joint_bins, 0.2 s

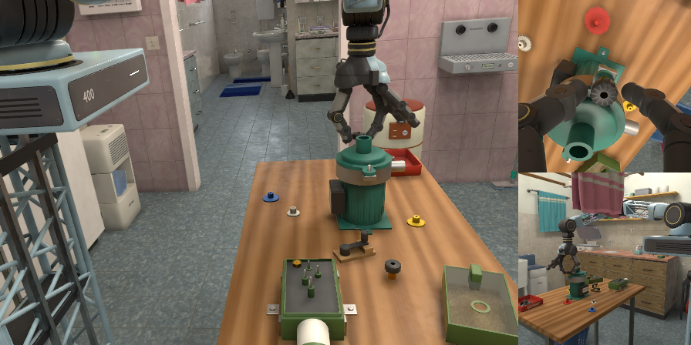R joints 24 78 73 107 -82 71 61, 644 260 187, 0 0 -100, 95 32 0, 35, tips 0 -30 176, 30 126 156, 0 28 179, -30 126 156. Torso joints 677. Base. Camera 486 -658 488, -9 92 -39, 100 6 -7

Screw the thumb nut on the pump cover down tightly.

128 128 128 128 128 128 128 65 128 130 128 128 128 128 128 127 127 128 128 128 128 128 128 128
